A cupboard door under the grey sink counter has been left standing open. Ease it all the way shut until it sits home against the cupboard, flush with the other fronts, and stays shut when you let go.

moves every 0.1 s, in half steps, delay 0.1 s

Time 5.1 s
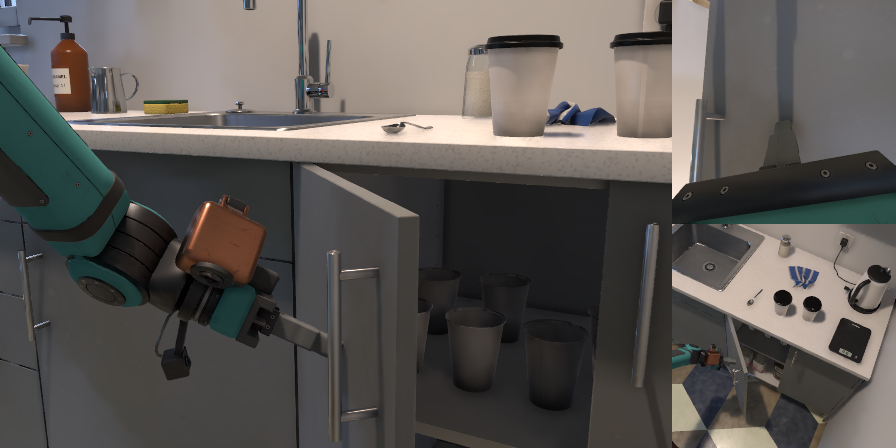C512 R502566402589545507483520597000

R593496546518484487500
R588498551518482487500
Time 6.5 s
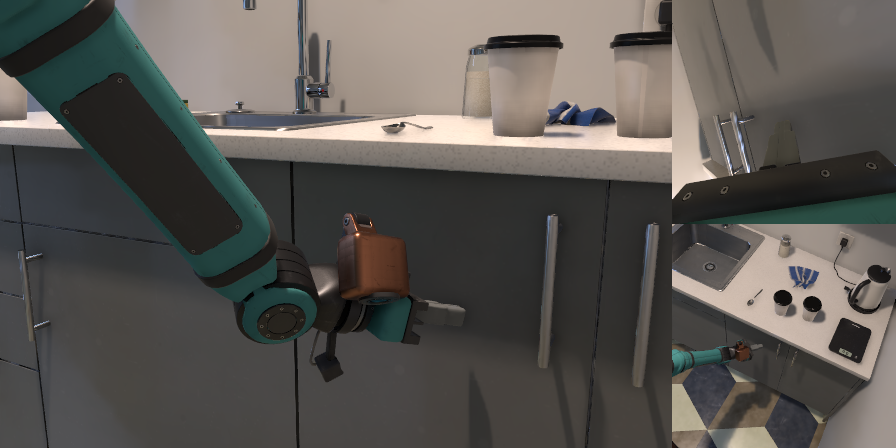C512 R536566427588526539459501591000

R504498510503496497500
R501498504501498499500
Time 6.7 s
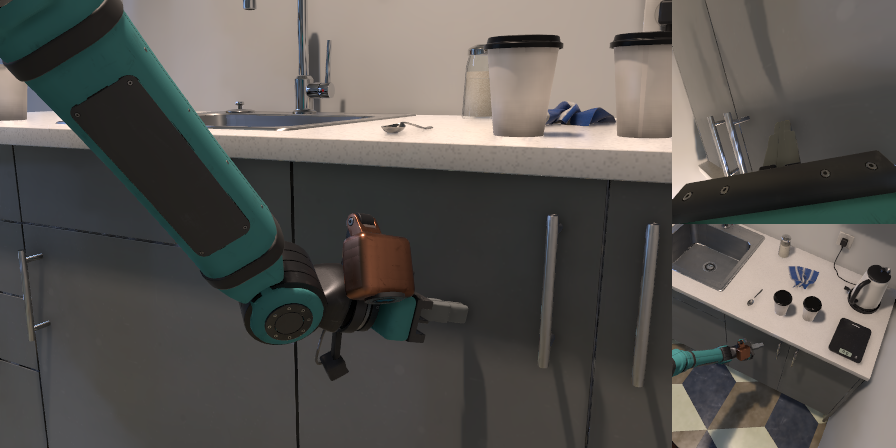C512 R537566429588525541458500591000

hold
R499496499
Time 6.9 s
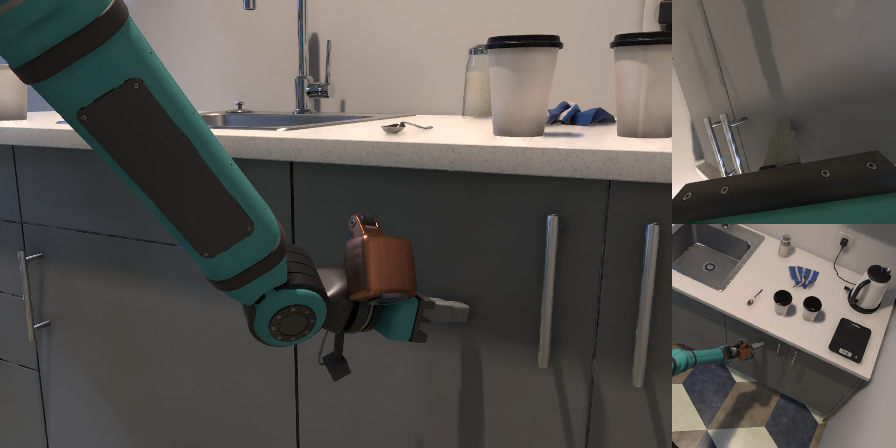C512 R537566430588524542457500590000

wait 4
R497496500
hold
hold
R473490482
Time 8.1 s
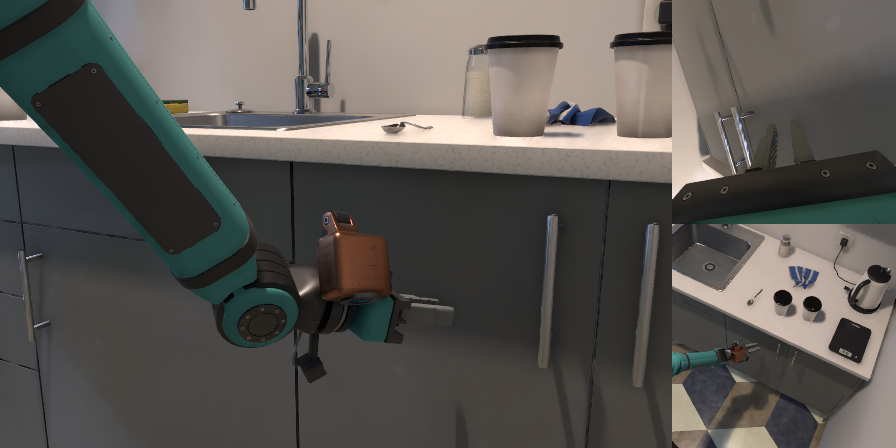C512 R528564424588524542457500590030

R384470423500500500540
R396474432500500500540
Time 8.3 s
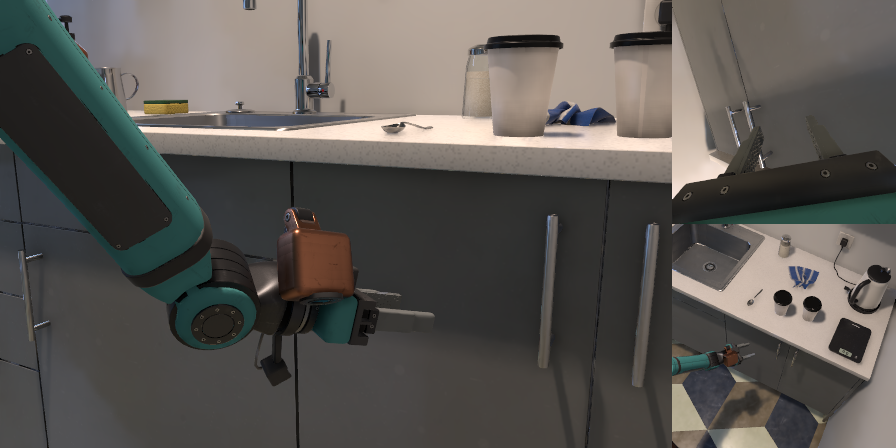C512 R519561417588524542457500590069

R417478445500500500531
R448486465
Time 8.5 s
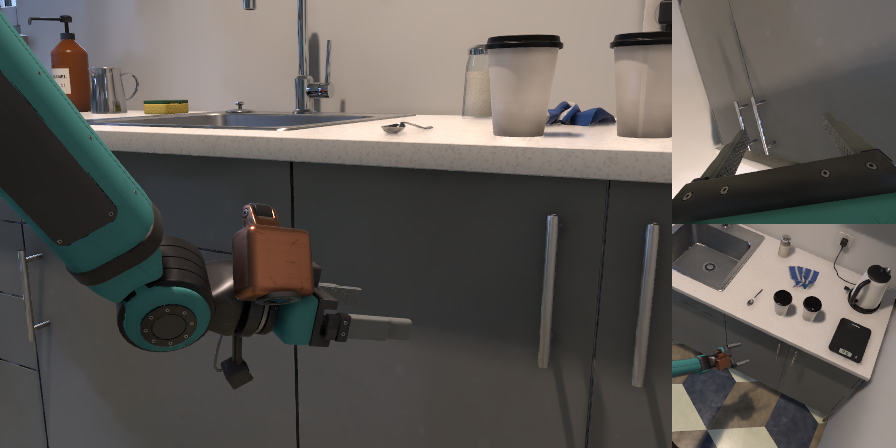C512 R512560413588524542457500590099

R475492483
R492496494
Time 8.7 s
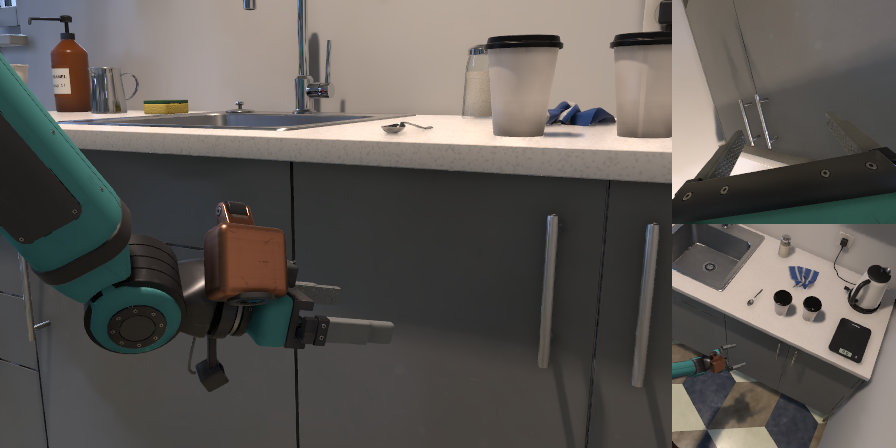C512 R506558409588524542457500590110

hold
hold
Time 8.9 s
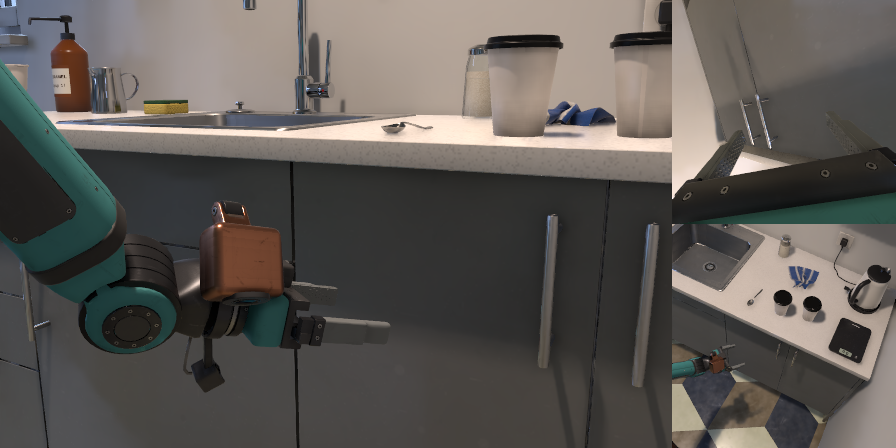C512 R505558409588524542457500590110

hold
hold
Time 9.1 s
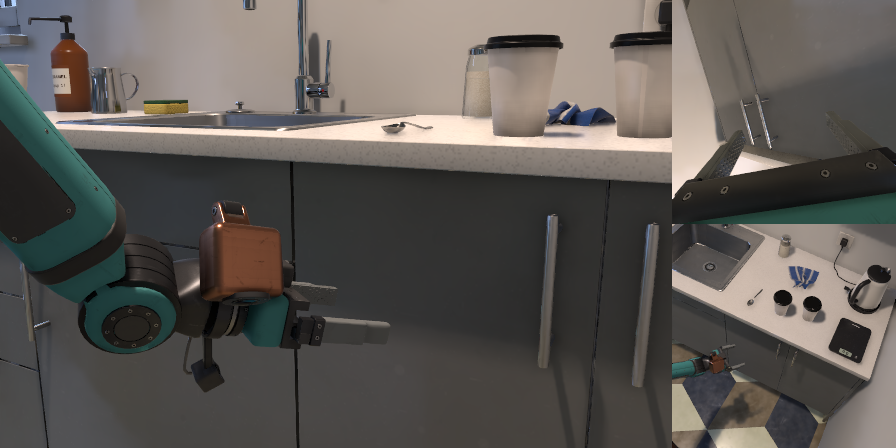C512 R505558408588524542457500590110

hold
hold
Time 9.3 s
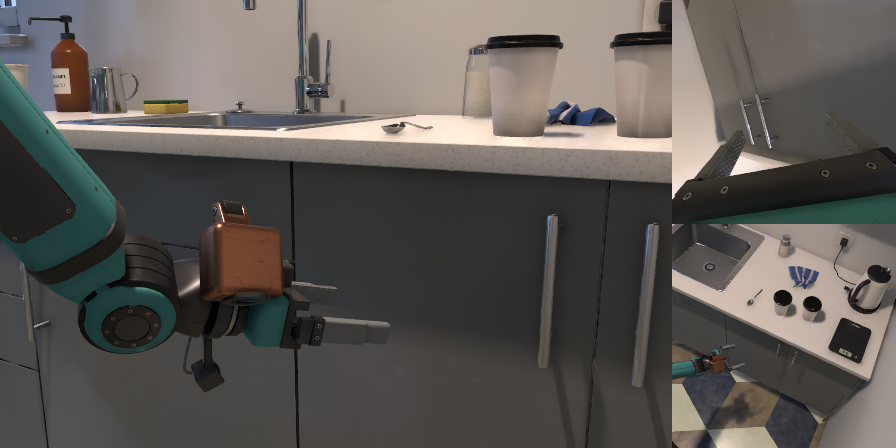C512 R505558408588524542457500590110

hold
hold
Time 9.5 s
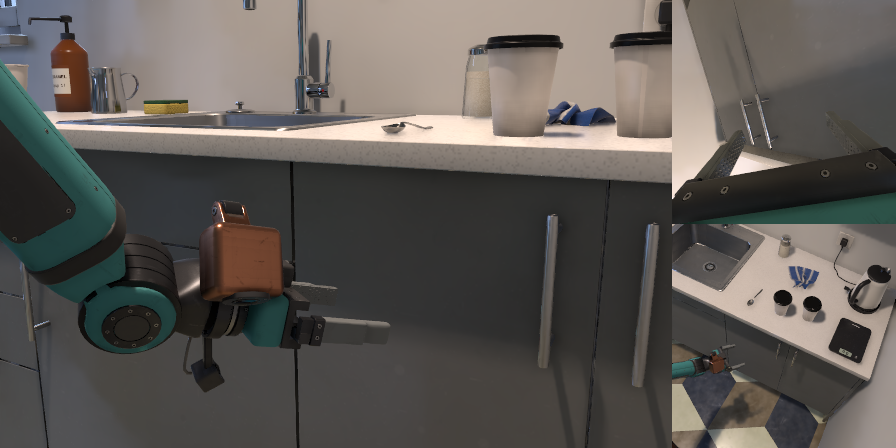C512 R505558408588524542457500590110

done
